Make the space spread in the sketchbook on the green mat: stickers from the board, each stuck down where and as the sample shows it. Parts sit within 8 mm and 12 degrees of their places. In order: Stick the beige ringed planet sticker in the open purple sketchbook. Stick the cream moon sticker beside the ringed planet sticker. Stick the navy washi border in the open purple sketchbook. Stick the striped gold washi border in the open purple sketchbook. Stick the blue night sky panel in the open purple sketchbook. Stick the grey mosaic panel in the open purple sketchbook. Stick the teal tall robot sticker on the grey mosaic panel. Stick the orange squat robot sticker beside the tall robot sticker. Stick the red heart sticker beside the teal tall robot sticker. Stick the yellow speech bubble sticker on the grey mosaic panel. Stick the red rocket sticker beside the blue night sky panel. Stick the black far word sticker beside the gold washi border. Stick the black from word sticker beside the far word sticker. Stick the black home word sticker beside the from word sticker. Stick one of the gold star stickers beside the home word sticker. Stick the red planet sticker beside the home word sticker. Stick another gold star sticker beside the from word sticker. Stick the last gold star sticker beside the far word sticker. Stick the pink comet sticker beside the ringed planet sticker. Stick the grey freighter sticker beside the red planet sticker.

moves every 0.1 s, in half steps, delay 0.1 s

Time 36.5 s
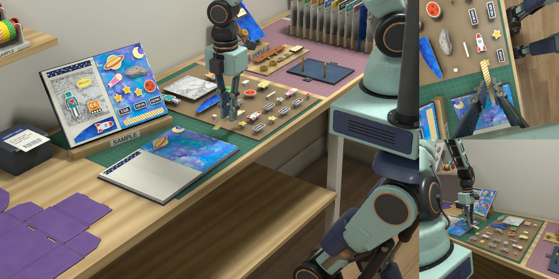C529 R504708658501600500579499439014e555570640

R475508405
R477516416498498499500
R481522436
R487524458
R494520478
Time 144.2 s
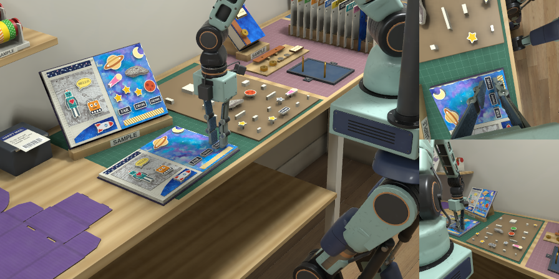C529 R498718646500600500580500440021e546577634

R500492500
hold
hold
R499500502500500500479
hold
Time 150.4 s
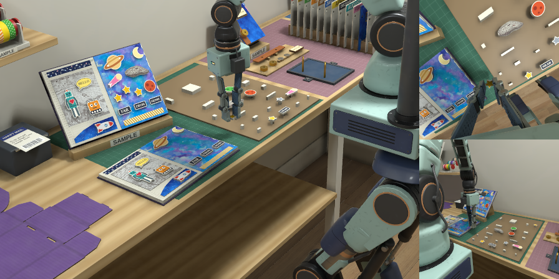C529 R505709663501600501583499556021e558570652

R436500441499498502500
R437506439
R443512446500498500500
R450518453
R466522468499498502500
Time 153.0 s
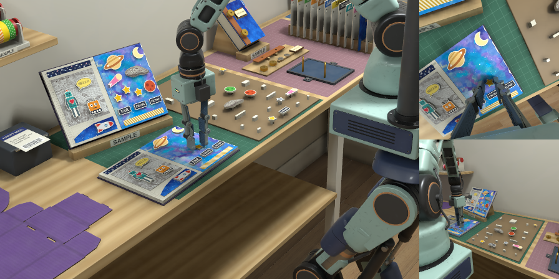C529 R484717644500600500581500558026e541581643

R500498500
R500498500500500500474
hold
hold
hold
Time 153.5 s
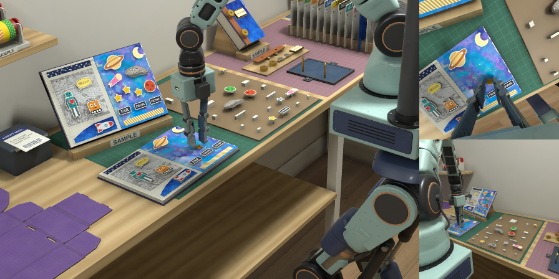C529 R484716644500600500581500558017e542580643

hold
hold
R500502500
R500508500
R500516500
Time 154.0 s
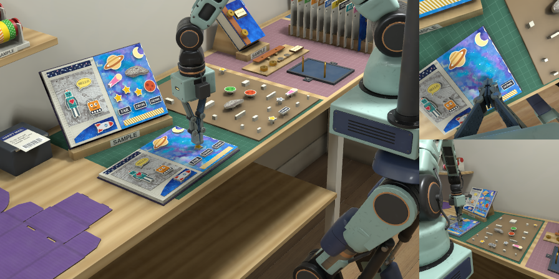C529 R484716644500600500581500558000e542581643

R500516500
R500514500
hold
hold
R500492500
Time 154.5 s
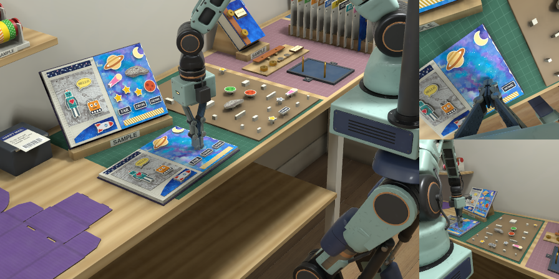C529 R484719644500600500581500558000e540582643

R501478503500502500539
R504466510
R513464525500504500500
R522468551498506499500
R533472572498508499500
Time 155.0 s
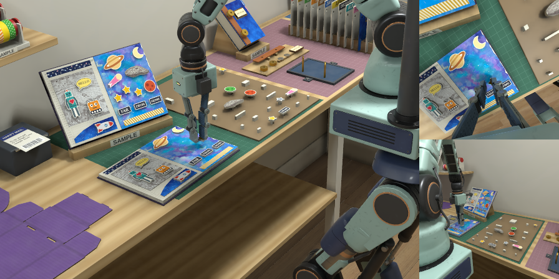C529 R486713646500600500582500557024e545578644

R541482584500508500500
R546488593500508500500
R546494597500508500500
R547498600501508498500
R545500595501508498500
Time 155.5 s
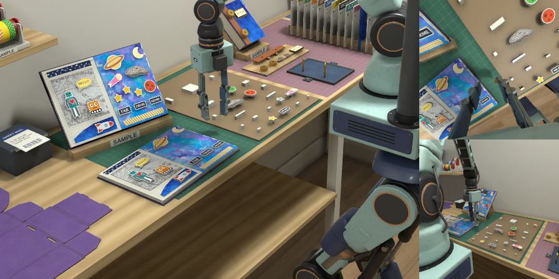C529 R497708670500600500586501550045e553573654

R547500596500508500500
R544500597500508500500e524500547
R546500597503508499500e522504546
R545504595503508499500e519506543
R544506592500508500500e515510541
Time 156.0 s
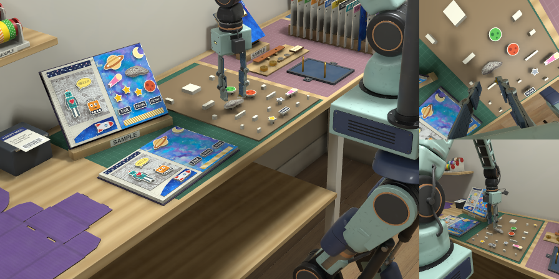C529 R510708697500600500590500544045e560573667

R540508586500508500500e512512540
R533512572500508500500
R524516551
R515518530503504499500
R505512513
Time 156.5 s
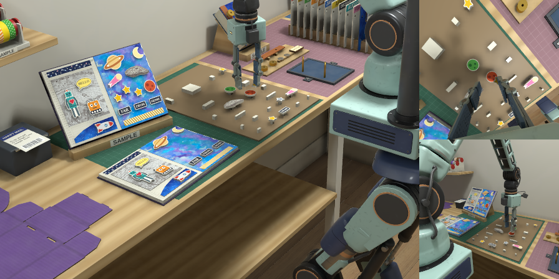C529 R520711718500600499593500538045e563576678

R501506503
R500502500500500500500
hold
hold
hold
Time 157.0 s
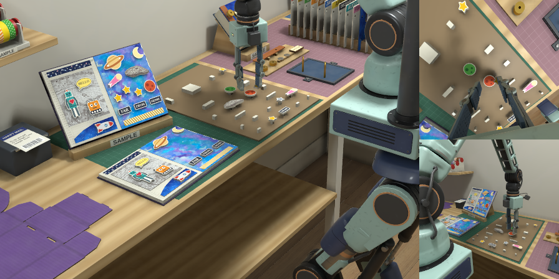C529 R521713719500600500593500536045e562577679

R500492500
R499486497500500500469
R495484487500498500500
R487488473500496500500
R475490451500494500500
R466492427500492500500
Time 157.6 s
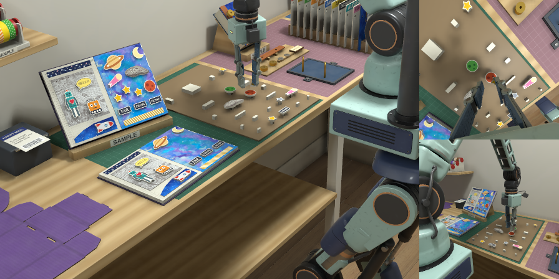C529 R520710716500600500593500538025e563575676

R457494412500492500500
R451496404500492500500
R452498402500492500500
R453498400500492500500
R454500403500492500500
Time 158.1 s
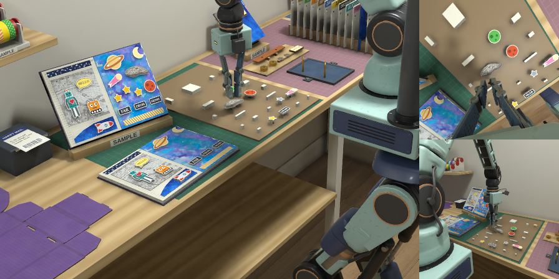C529 R508708692500600500589500545014e558573664

R452500402500492500500
R452500402497492501500
R450500401497492501500
R451504404500492500500
R452508402500492500500
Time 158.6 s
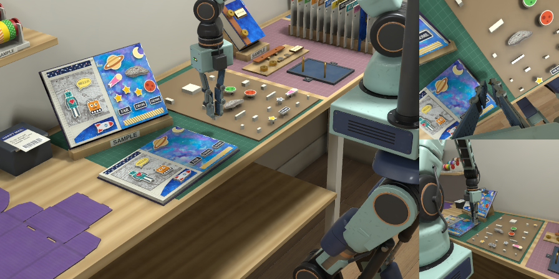C529 R494708665500600500586500551014e552574653

R458512413500492500500
R464516426499492502500
R475522446497494501500
R485522468497496501500
R493516486
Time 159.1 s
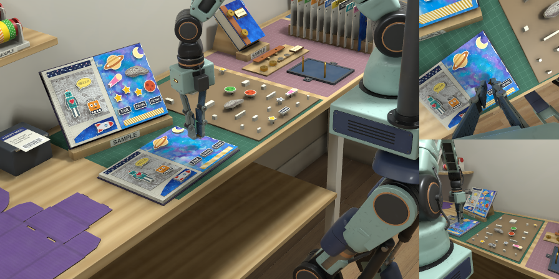C529 R484712644500600500582499557014e544579643

R497508497
hold
hold
hold
hold
R499504502505500493500
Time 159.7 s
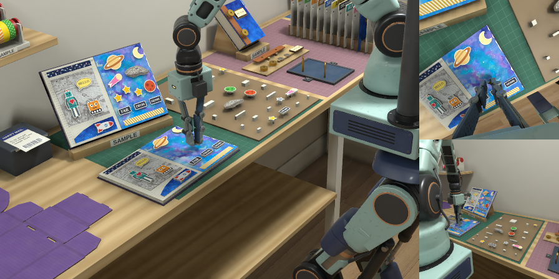C529 R482715642500600500581500558014e542580643

R499510502510500487500
R498514499513500486500
R498514499511500485500
R498512499
R499510502503500497500
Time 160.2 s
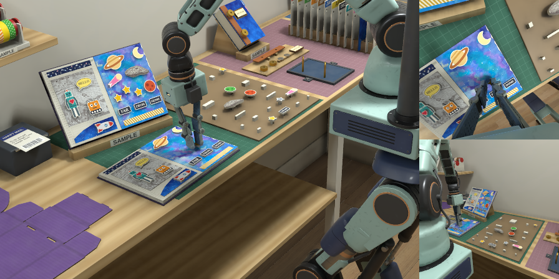C529 R482717642510599507581488557014e537586638

R502508501502500501500
R501506498
R500506500
R500506500
hold
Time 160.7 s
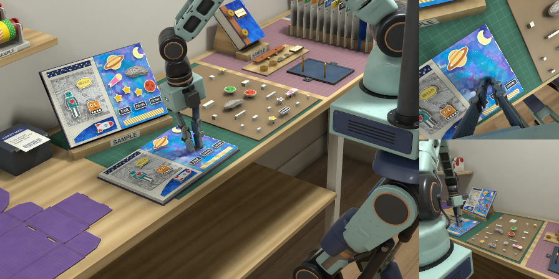C529 R482719642511599508581486557014e535587637

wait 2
R500502500498500499500
R498498499
R500494500497500501500
R502488501495500507500
R503484503493500512500
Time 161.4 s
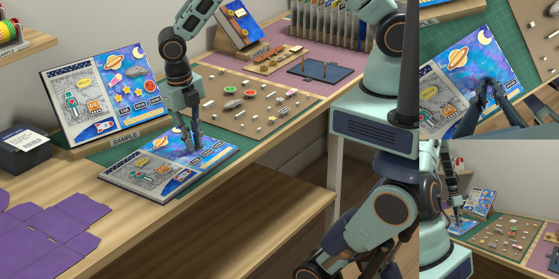C529 R482719642511599507581487558014e536587638

R507484509489500515500
R512486514490500513500
R509492510494500508500
hold
hold
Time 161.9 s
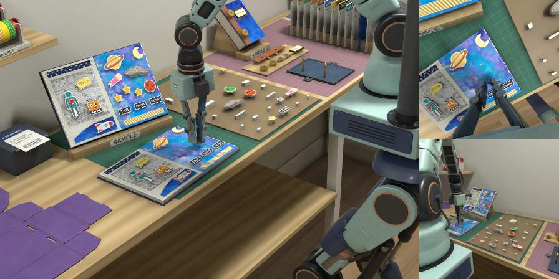C529 R484715644500600500581500558014e543580643

hold
R500506496503500493500
R499510491508500486500
R497512492510500487500
R499510497508500490500
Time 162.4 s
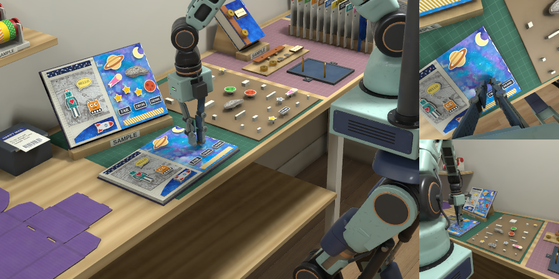C529 R484716643505600503581494558014e540582641

R500506500505500493500
R499502502
hold
R500500500500500500493
hold
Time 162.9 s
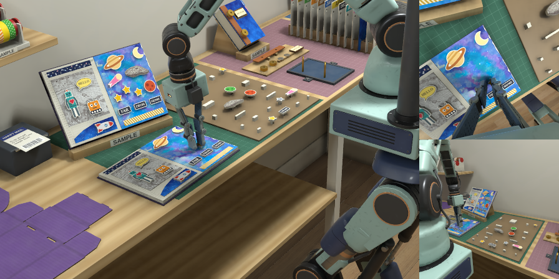C529 R483717643511599507581487558014e537585638

hold
hold
R500502500500500500497
R500504500500500500507
R500506500500500500497
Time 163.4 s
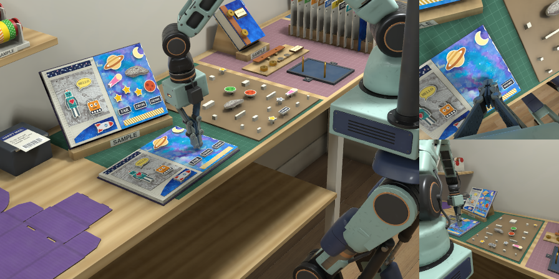C529 R483718643511599507581487558000e537585638

R500508500
R500508500
R500504500500500500507
R500502500500500500508
hold
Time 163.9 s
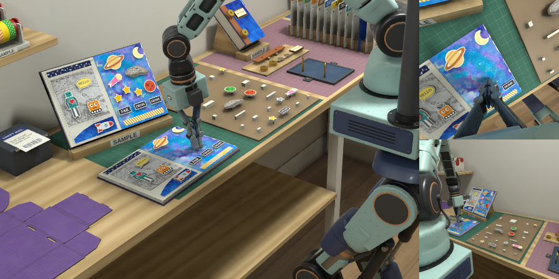C529 R483719643511599507581487558000e536586638

hold
hold
hold
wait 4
R502506501500500500508
hold
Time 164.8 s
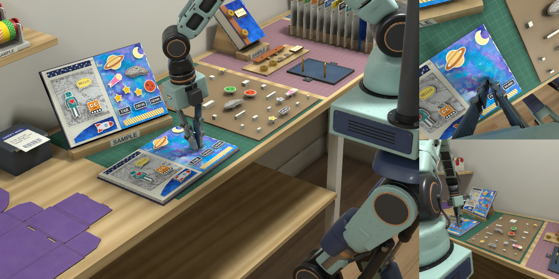C529 R483719642510599507581488558012e536586638

hold
hold
R502506501500500500505
hold
hold
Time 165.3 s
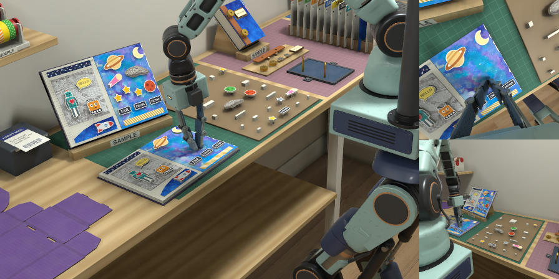C529 R483719642510599507581488558024e536586638

hold
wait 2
R502506501500500500508
R502506501500500500518
R502508501
hold
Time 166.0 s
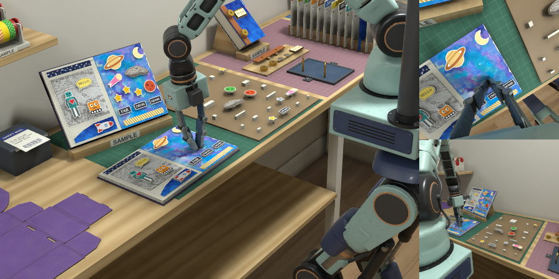C529 R484719643510599507581488558033e536586638

hold
R500502500
hold
hold
R502490501492500510500
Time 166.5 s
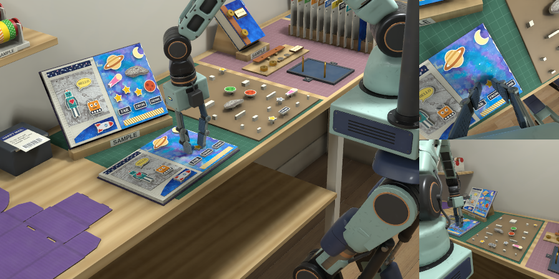C529 R484720643510599507581488558043e536586638

R503478503485500520460
R504472506489500515500
R502478501496500505500
R498492499
R497502501
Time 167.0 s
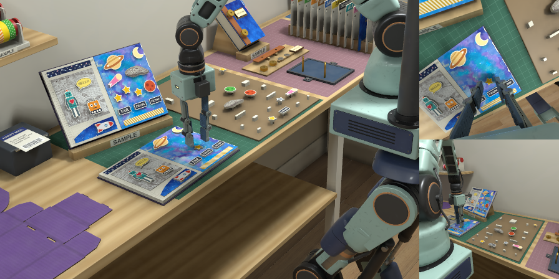C529 R484715643500600500581500558028e543580643

R499508502
R500506500
hold
R500502500
R500510500
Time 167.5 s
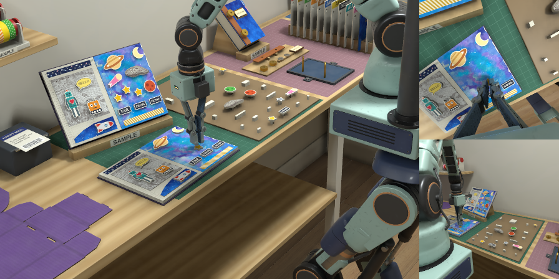C529 R484716643501600500581500558005e542580643

R500518500
R501518498
R501514498
R500508500
hold
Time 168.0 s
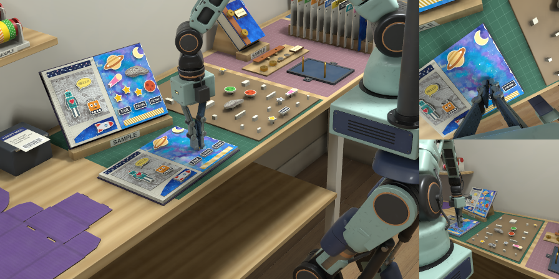C529 R484719643500600500581500558004e540582643

hold
R500492500
R501478503500500500539
R506468511500502500500
R513466525500504500500
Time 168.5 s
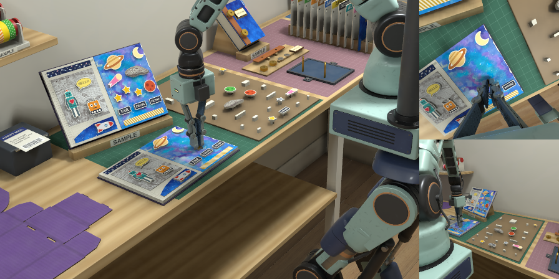C529 R484717643500600500581500558007e542581643

R522468551500506500500
R533474572500508500500
R542482587500508500500
R544488592500508500500
R545494595500508500500
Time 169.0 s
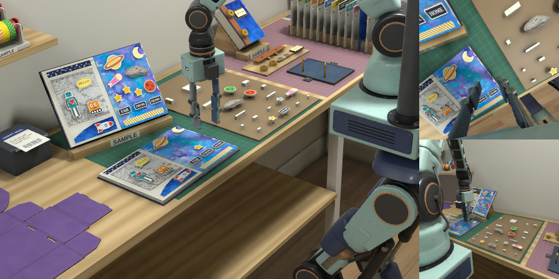C529 R492709659500600500585500553045e550575650

R547500596501508498500e526494548
R546500597501508498500e523498549
R546500597500508500500
R546500597500508500500
R546500597500508500500
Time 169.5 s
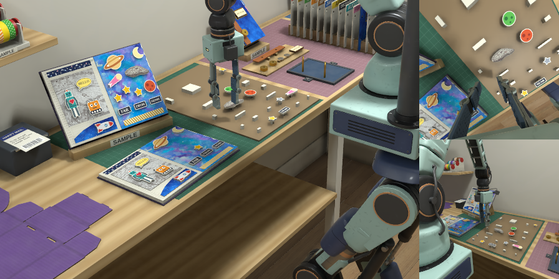C529 R505708685500600499589500546045e558573662

R546502597501508498500
R545506595501508498500
R541510584502508501500
R535512571502508501500
R522514551500506500500
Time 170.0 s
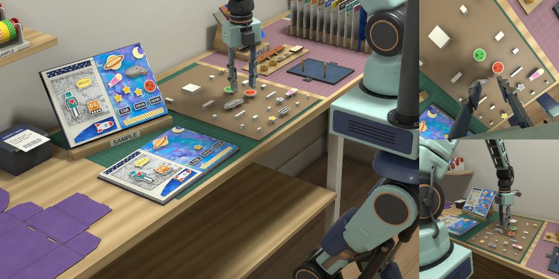C529 R517710711500600499592500539045e563575674

R513518531501504498500
R507514514
R503506503
hold
hold
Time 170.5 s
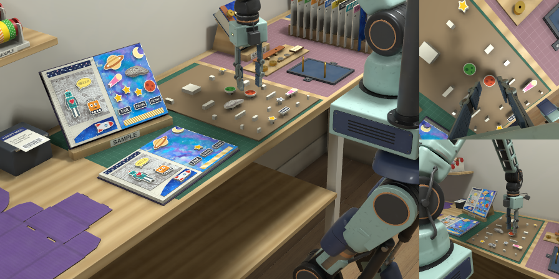C529 R521713719501600499593500536045e562578679

R498500499
hold
R500502500
R502512501
R502522501
